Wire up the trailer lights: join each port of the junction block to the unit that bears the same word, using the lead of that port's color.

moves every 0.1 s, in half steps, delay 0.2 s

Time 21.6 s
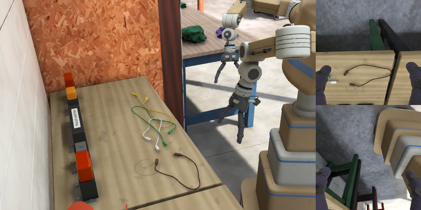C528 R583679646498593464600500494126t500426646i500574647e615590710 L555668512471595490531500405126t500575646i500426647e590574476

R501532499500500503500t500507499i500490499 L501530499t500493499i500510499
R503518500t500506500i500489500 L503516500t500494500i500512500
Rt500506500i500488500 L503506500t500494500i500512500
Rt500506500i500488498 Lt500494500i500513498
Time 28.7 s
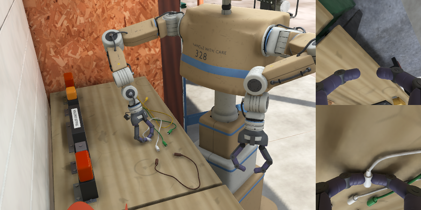C528 R475705555528593478562500579007t500488629i500511630e442607614 L562676459490595471595500468025t500521630i500480631e611579464

R487464504507530501500t500509495i500485491
R483468506510534501500t500506497i500489494
R479470504510536501500t500507496i500487493e499478496
R475472506508538503500i500489494
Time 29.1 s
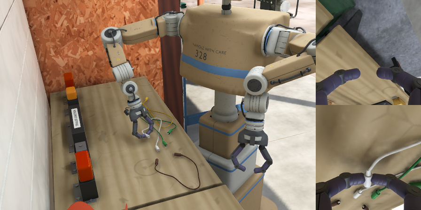C528 R473700555525594477571498571007t500488629i500511630e441604616 L562676459490595471595500468025t500521630i500480631e611579464

R472476506507538501500
R470480507507538501500
R469482506507538501500
R469484506506538503500
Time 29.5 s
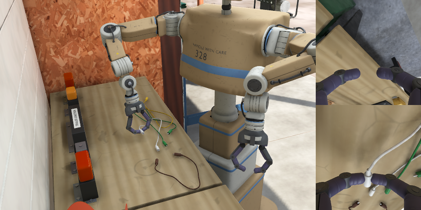C528 R468695556518596478587495550007t500487629i500511630e440600617 L562676459490595471595500468025t500521630i500480631e611579464

R467484504506540503500
R466486506506538503500
R466488506503538503500
R466490506503538503500
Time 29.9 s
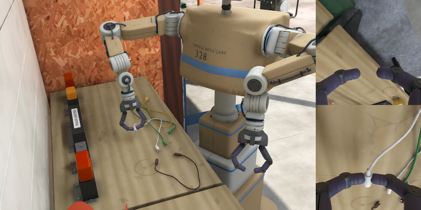C528 R461692557511597478597495524007t500487629i500511630e440599619 L562676459490595471595500468025t500521630i500480631e611579464

R466492506501538501500
R466494506501538501500
R466496506500540503500e500496500
R465496504500540503500
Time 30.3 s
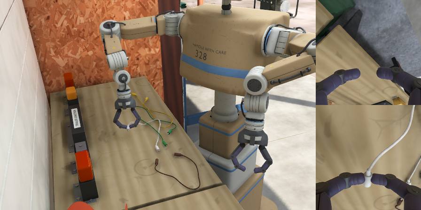C528 R453690557503598478600496497007t500487629i500511630e440598620 L562676459490595471595500468025t500521630i500480631e611579464

R465496504500538503500
R467498504500538503500
R467498504497538503500
R466498503497538503500
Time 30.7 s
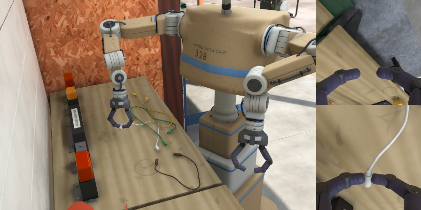C528 R446690558496598478595497469007t500487629i500511630e439597621 L562676459490595471595500468025t500521630i500480631e611579464

R465500504496538504500
R466502503496538504500
R465504504494540503500
R466504503494538503500
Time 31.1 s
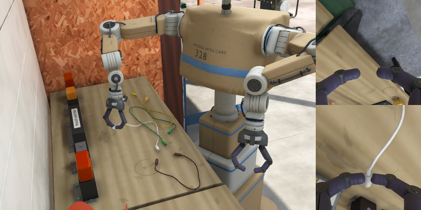C528 R438690558488597479584498445007t500487629i500511630e439598622 L562676459490595471595500468025t500521630i500480631e611579464

R466506503494538503500
R467508501492538503500
R467508499492538503500
R469510500492538503500e503510486
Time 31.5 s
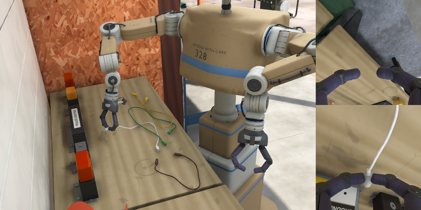C528 R430691559481596480565497424007t500487629i500511630e440601622 L562676459490595471595500468025t500521630i500480631e611579464

R470512499492536503500e503510486
R473512499490532504500e503512489
R479510499492526503500
R480512497494518503500
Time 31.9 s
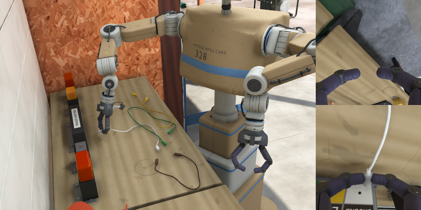C528 R423694558474594480543493410007t500487629i500511630e440603621 L562676459490595471595500468025t500521630i500480631e611579464

R480514497499510501500
R487508499
hold
hold
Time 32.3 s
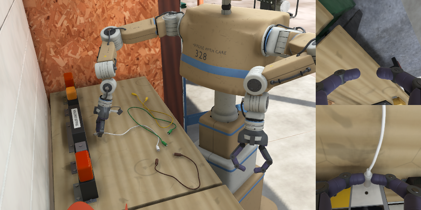C528 R418697558470593481530490405007t500487629i500511630e440605619 L562676459490595471595500468025t500521630i500480631e611579464

hold
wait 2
R503496500
R503496500499500499500
hold
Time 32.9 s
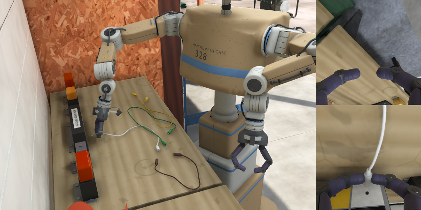C528 R418698557470593481530490405007t500487629i500511630e440605619 L562676459490595471595500468025t500521630i500480631e611579464

hold
R494496500500498500500
R484496499501494499500
R482496496500494497500
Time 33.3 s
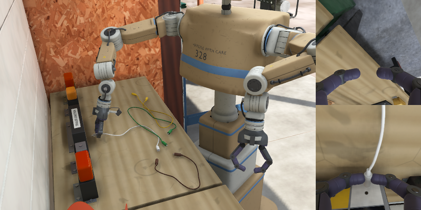C528 R418697557470593480530489405007t500487629i500511630e440605619 L562676459490595471595500468025t500521630i500480631e611579464

R482496496500496497500
R484496496
R489498497500498500500
R493498499
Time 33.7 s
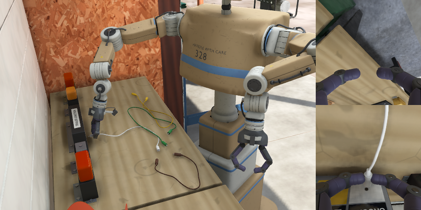C528 R414697556473594480533489406007t500487629i500511630e441605619 L562676459490595471595500468025t500521630i500480631e611579464

R494496500
R494496500
R494496500
R494496500t500509495i500486492
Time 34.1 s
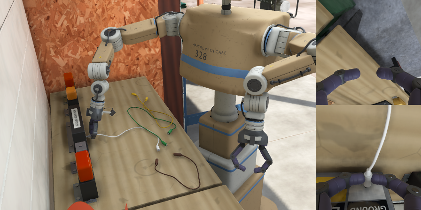C528 R412697555473594479534489407007t500487629i500511630e441605617 L562676459490595471595500468025t500521630i500480631e611579464

R492496500t500510494i500484490
R490496499t500512493i500481488
R489494497t500513491i500479485
R486494497t500515490i500477483
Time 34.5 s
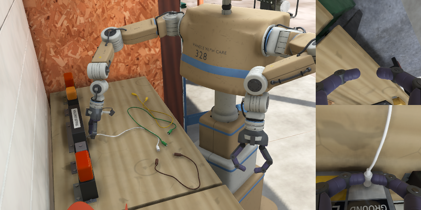C528 R411697555473594480534489407007t500487629i500511630e441605617 L562676459490595471595500468025t500521630i500480631e611579464

R486494497t500516489i500476482
R484496496
R484496496
R484494496
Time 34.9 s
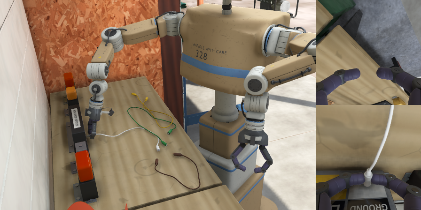C528 R411697555473594480534490407007t500487629i500511630e441605616 L562676459490595471595500468025t500521630i500480631e611579464

hold
hold
R483494497
R482496496
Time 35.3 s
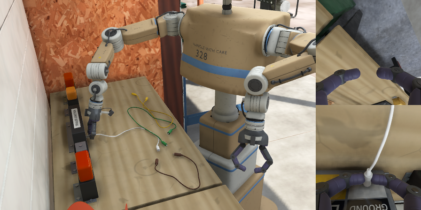C528 R411697555473594480534490407007t500487629i500511629e441606616 L562676459490595471595500468025t500521630i500480631e611579464

R482496496
R486494497
R486492497
hold
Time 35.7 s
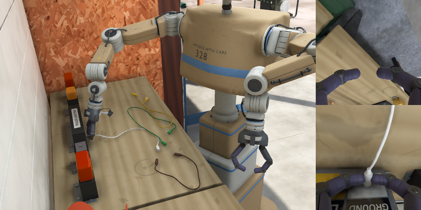C528 R409698555473594480534490407007t500488629i500511629e441606616 L562676459490595471595500468025t500521630i500480631e611579464

hold
R490494499
R494494500
R501496501
R506498503
R506498503
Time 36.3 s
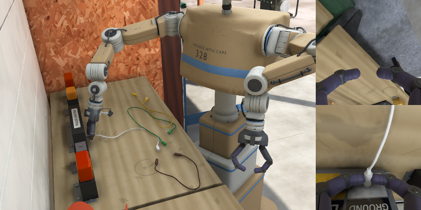C528 R410698555473594480534490407006t500488629i500511629e441606616 L562676459490595471595500468025t500521630i500480631e611579464

R506498503
Rt500513492i500480487
Rt500509494i500485491
Rt500506497i500490495
R501496501t500502499i500496499
Rt500499500i500501500
R500498500t500497500i500503500
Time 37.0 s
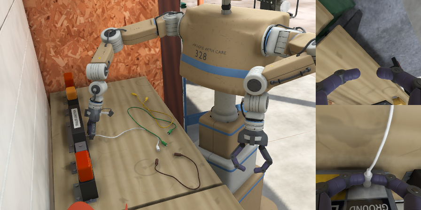C528 R410698555473594479534489406007t500487629i500510630e441606617 L562676459490595471595500468025t500521630i500480631e611579464

Rt500496499i500504499
hold
hold
Rt500500501i500502501
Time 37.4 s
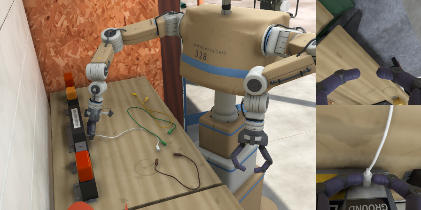C528 R410698554473594479534489407014t500483629i500514630e441606616 L562676459490595471595500468025t500521630i500480631e611579464

hold
R501496504
hold
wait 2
R511482506500498500500t500496500i500504500
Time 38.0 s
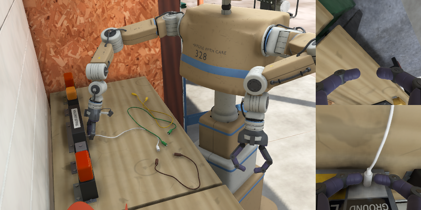C528 R410698555473594479534489406017t500483630i500516630e441606616 L562676459490595471595500468025t500521630i500480631e611579464

R525466508501494501500
R541456510503482500500
R554456508504472499500
R564462501504464499500
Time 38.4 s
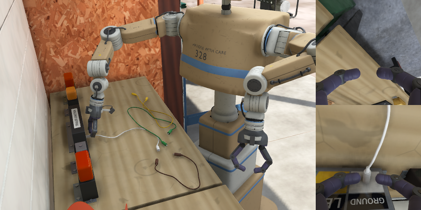C528 R413694556473594479537490408023t500479630i500519630e440604618 L562676459490595471595500468025t500521630i500480631e611579464

R569470496506460500500
R572480493506460500500e501482487
R575484490504460499500
R578488490504460499500
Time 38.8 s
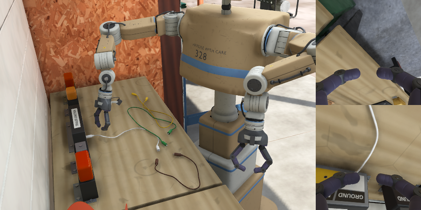C528 R425687555479595476559493419025t500479630i500520630e439599622 L562676459490595471595500468025t500521630i500480631e611579464

R576490489503460500500
R575494487503462500500
R576498486500462500500
R576500486500462500500
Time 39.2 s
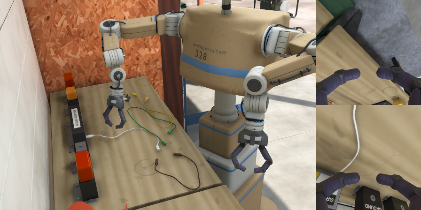C528 R441685553486595473579495439025t500479630i500520630e440597620 L562676459490595471595500468025t500521630i500480631e611579464

R575502484500460500500
R572504484499460501500
R574506483499460501500e507504467
R574508483497460503500e510506465
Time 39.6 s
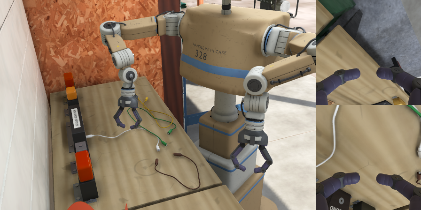C528 R456686549493595471593496463025t500479630i500520630e440598616 L562676459490595471595500468025t500521630i500480631e611579464

R574508483497460503500e513510462
R574512483497462503500e513516462
R571516483496462501500e516516462
R562518483494464503500
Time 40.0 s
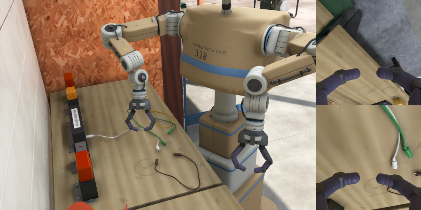C528 R471688545499595468600497490025t500479630i500520630e442599609 L562676459490595471595500468025t500521630i500480631e611579464

R554520483494468503500
R538522487496476501500
R523520489496482501500
R513514496
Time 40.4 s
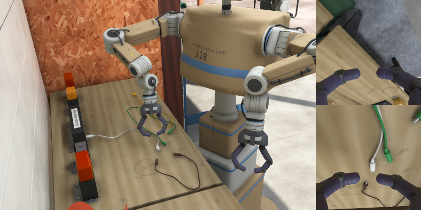C528 R483692541505594466599499514025t500479630i500520630e445602602 L562676459490595471595500468025t500521630i500480631e611579464

R503504500499496501500
hold
hold
R503512492
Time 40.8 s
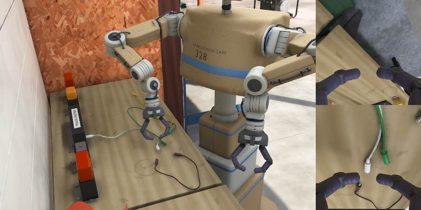C528 R485695540507593465598501521025t500479630i500520630e447605600 L562676459490595471595500468025t500521630i500480631e611579464

R503530480501502499500
R503540480
R501540487499502499500
R503532497
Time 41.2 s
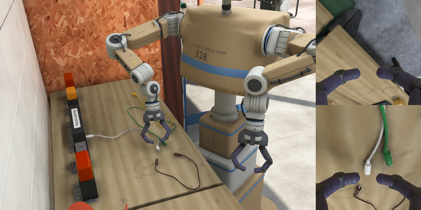C528 R486699537507594466598500520025t500479630i500520630e448607598 L562676459490595471595500468025t500521630i500480631e611579464

R501522501
R500510503
hold
hold
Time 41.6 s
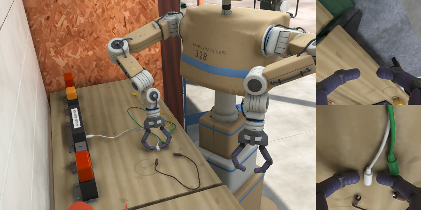C528 R486705536508593465598499520025t500479630i500520630e450613598 L562676459490595471595500468025t500521630i500480631e611579464

hold
Rt500505501i500496501
hold
Rt500505500i500495500
Rt500503500i500495500
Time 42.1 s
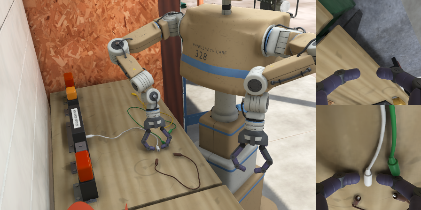C528 R486705536508593465598499520024t500479630i500520630e450613598 L562676459490595471595500468025t500521630i500480631e611579464

Ri500495500
Rt500502500i500495500
Rt500503500i500495500
Rt500501499i500497498
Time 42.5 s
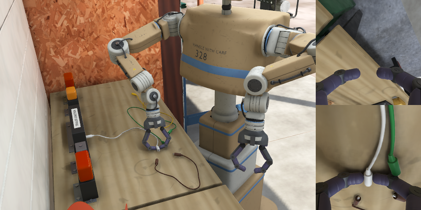C528 R486705536508593465598499520012t500485630i500514630e450613598 L562676459490595471595500468025t500521630i500480631e611579464

Rt500507495i500487492
Rt500513491i500479485
Rt500512493i500482488
Rt500507496i500487492
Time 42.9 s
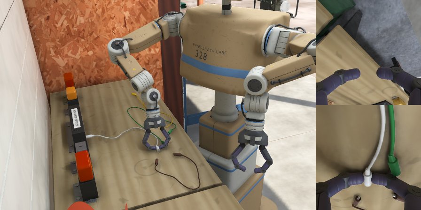C528 R486705536508593465598500520008t500486629i500511630e450613598 L562676459490595471595500468025t500521630i500480631e611579464

Rt500505498i500491495
hold
Rt500505497
R499484501500504500500
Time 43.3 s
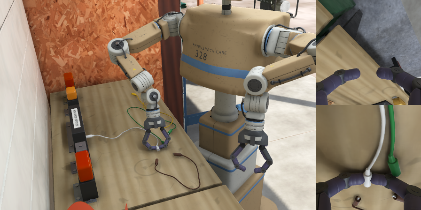C528 R486705536508593465598499520007t500487629i500510629e450613598 L562676459490595471595500468025t500521630i500480631e611579464

R494470500500508500500
R487458499501518499500t500507497i500488494
R477456497503528497500
R466458494504534496500
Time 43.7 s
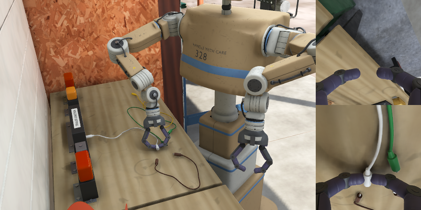C528 R485703536507593465598499517007t500487629i500510630e449611598 L562676459490595471595500468025t500521630i500480631e611579464

R460464492503536494500
R456470490501538496500e497476497
R453474490501538496500
R449478489500538497500
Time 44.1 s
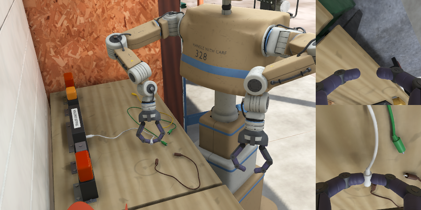C528 R479695534502594466600496495007t500487629i500510630e448607598 L562676459490595471595500468025t500521630i500480631e611579464

R448482490500538497500
R448488490500538497500
R446490489499538496500
R446492489497538497500
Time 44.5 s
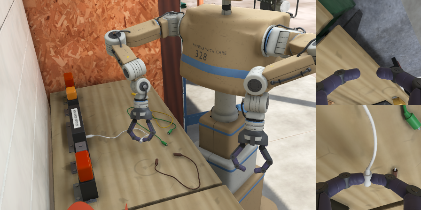C528 R469691531495594467595494469007t500487629i500510630e447603598 L562676459490595471595500468025t500521630i500480631e611579464

R448494490497538497500
R449496489497538497500
R448498487497538497500
R448502487496538499500
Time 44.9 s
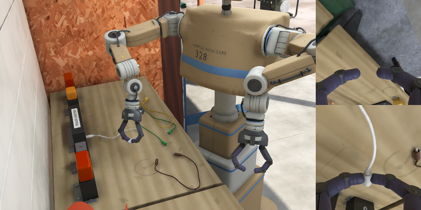C528 R457690529489594468583491445007t500487629i500510630e447603599 L562676459490595471595500468025t500521630i500480631e611579464

R449504489494538497500
R448506490493538499500
R448508490493538499500
R452512489493536499500
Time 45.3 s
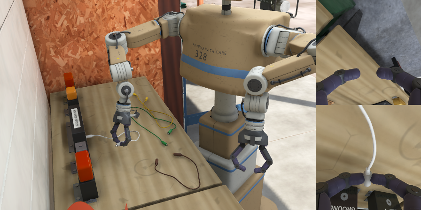C528 R446690526483594469565487425007t500487629i500510630e448605597 L562676459490595471595500468025t500521630i500480631e611579464

R452514489493536499500
R456516490493534499500
R463516492493528499500
R475516494494518500500i500488493
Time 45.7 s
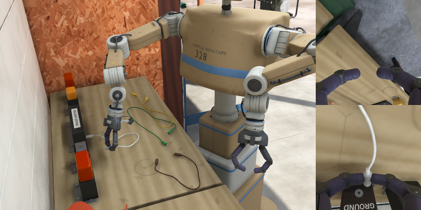C528 R436693523477593471543483411007t500487629i500510630e450608595 L562676459490595471595500468025t500521630i500480631e611579464

R476514496
R486508500
R496502501
hold
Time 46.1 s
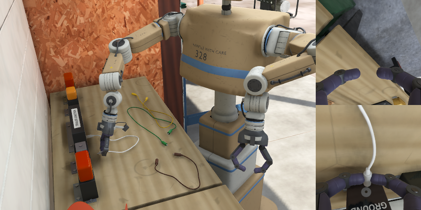C528 R429697521473592471530480407007t500487629i500510630e453611592 L562676459490595471595500468025t500521630i500480631e611579464

R501498504500502500500
hold
R503496503
R500496503
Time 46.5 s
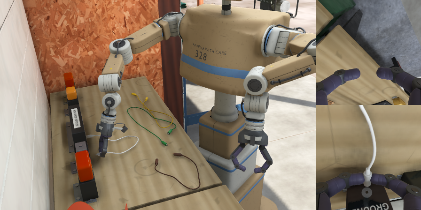C528 R428698521473592471529480407007t500487629i500510630e453612592 L562676459490595471595500468025t500521630i500480631e611579464

R494496500
R487496499500500497500
R484496499
R484496499
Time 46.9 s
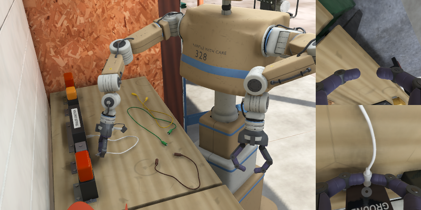C528 R427698520473592472529480407007t500487629i500510630e453612591 L562676459490595471595500468025t500521630i500480631e611579464

R487498499
R489496500500500500500
R493496501
R494496503
